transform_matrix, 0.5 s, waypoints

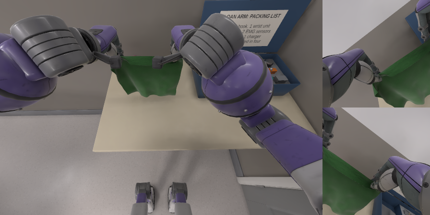R 498 -46 1025, 37 4 -93, 92 7 38, 0, tips 18 41 125, 23 55 127, 4 48 125, -13 47 122. L 497 137 1025, 37 -3 -93, -93 6 -37, 0, tips 17 -39 125, 21 -54 127, 4 -52 126, -12 -47 122. Base. Head 0 60. Camera 156 0 1285, 50 0 -87, 0 -100 0
right matrix: -0.081 0.924 0.374 0.498 0.997 0.073 0.036 -0.046 0.006 0.375 -0.927 1.025; gripper: 0.000; thumb: 0.018 0.041 0.125; index: 0.023 0.055 0.127; middle: 0.004 0.048 0.125; ring: -0.013 0.047 0.122
left matrix: -0.069 -0.926 0.372 0.497 -0.998 0.063 -0.028 0.137 0.003 -0.373 -0.928 1.025; gripper: 0.000; thumb: 0.017 -0.039 0.125; index: 0.021 -0.054 0.127; middle: 0.004 -0.052 0.126; ring: -0.012 -0.047 0.122
base: 0.000 0.000 0.000
head: -0.001 1.049

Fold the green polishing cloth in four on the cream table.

right matrix: -0.073 0.925 0.373 0.499 0.997 0.067 0.028 -0.045 0.001 0.374 -0.927 1.024; thumb: 0.017 0.060 0.117; index: 0.020 0.040 0.122; middle: 0.004 0.044 0.123
left matrix: -0.062 -0.926 0.372 0.498 -0.998 0.058 -0.021 0.136 -0.003 -0.372 -0.928 1.025; thumb: 0.017 -0.061 0.117; index: 0.020 -0.039 0.121; middle: 0.005 -0.045 0.123
